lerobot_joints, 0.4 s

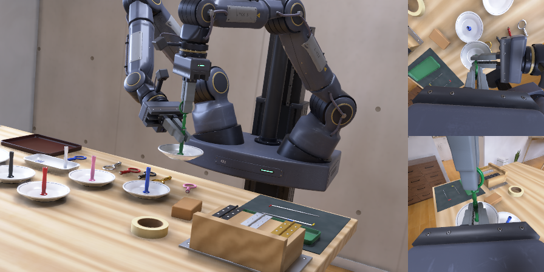R joints 23 35 21 110 77 32 39, 536 -74 935, 47 80 -37, 86 -50 0, 9. L joints -48 58 -33 50 10 87 161, 535 -73 1006, 0 0 -100, -70 -71 0, 4. Torso joints 454. Camera 1753 424 1223, -92 -34 -21, -36 92 12
{"right_j1.pos": 23.2, "right_j2.pos": 35.3, "right_j3.pos": 21.5, "right_j4.pos": 110.0, "right_j5.pos": 76.8, "right_j6.pos": 32.1, "right_j7.pos": 39.0, "right_grip.pos": 8, "left_j1.pos": -48.4, "left_j2.pos": 58.1, "left_j3.pos": -33.4, "left_j4.pos": 49.5, "left_j5.pos": 10.0, "left_j6.pos": 86.9, "left_j7.pos": 160.6, "left_grip.pos": 4, "t1.pos": 454.4}

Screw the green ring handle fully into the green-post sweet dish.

{"right_j1.pos": 23.3, "right_j2.pos": 35.3, "right_j3.pos": 21.5, "right_j4.pos": 110.1, "right_j5.pos": 76.9, "right_j6.pos": 32.2, "right_j7.pos": 38.8, "right_grip.pos": 0, "left_j1.pos": -47.9, "left_j2.pos": 57.8, "left_j3.pos": -32.2, "left_j4.pos": 49.6, "left_j5.pos": 8.9, "left_j6.pos": 86.7, "left_j7.pos": 155.1, "left_grip.pos": 0, "t1.pos": 454.4}
